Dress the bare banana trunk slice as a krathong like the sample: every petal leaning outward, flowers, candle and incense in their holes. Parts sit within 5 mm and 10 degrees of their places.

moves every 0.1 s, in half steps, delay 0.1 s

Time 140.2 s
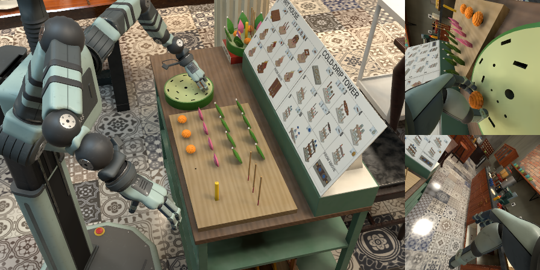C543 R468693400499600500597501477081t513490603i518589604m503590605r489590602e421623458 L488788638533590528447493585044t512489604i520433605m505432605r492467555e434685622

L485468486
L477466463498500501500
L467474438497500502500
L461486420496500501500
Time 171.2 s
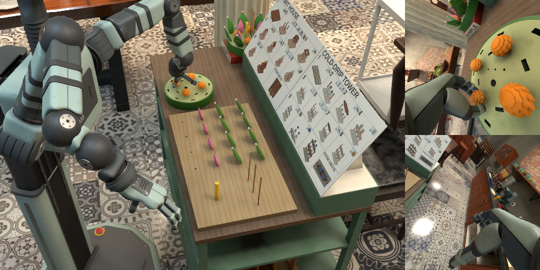C543 R468693400499600500597501477081t513490603i518589604m503590605r489590602e421623459 L462787643468594513478506403027t513481605i520441605m506442605r492466553e462678603

Lt500501500i500499500m500499500
hold
Lt500501500i500498500m500498500
Lt500502500i500498500
Lt500503500i500496500m500497500
Lt500506500i500494500m500493500r500500501
Lt500506500i500494500m500493500r500500502
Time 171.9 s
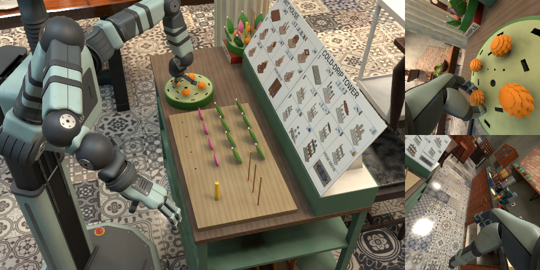C543 R468693400499600500597501477081t513490603i518589604m503590605r489590602e421623459 L462787643468594513478505403032t513483605i520438606m506439606r492466553e462678603

hold
hold
Lr500500501
L499496498
L503480498
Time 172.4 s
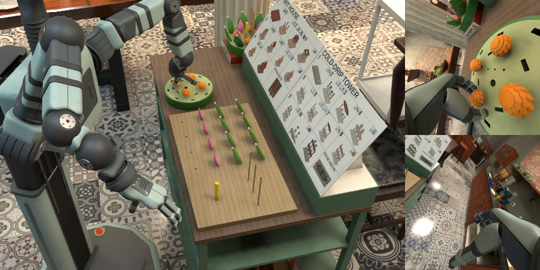C543 R468693400499600500597501477081t513490603i518589604m503590605r489590602e421623459 L462787643468594513478506403044t512489605i520433605m506432606r492466555e462678603

L512462492500498500500t500497500i500502500m500502500
L521454478499488498500t500495500i500505500m500506500
L525458466498478497500t500495500i500505500
L531468457497470495500t500495500i500506500m500506500
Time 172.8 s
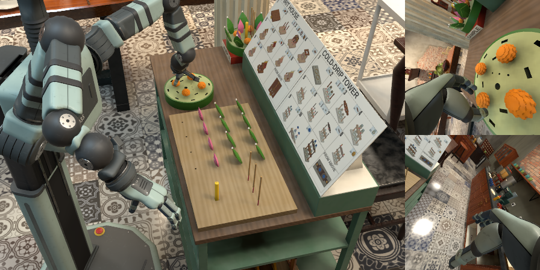C543 R468693400499600500597501477081t513490603i518589604m503590605r489590602e421623458 L465780640468594510483505402038t513486605i520435606m506436606r492466555e462671602

L532476451495464493500t500495500i500506500m500506500
L534484450495462493500t500495500
L531488450495462493500t500498499i500502499m500502499
L530488448495462493500t500497499i500502499m500502499r500500499
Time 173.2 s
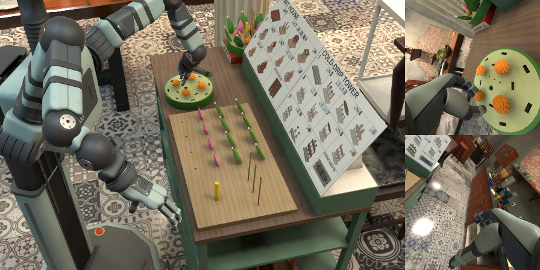C543 R468694400499600500597501477081t513490603i518589604m503590605r489590602e421623459 L472776631470596501505503400027t513481605i520441606m506442606r492466555e464670598

L531488447495462493500t500499500i500501500m499500500r500500501
L528490446497464492500r500500501
L526492446499464491500r500500501
L526492446499462491500
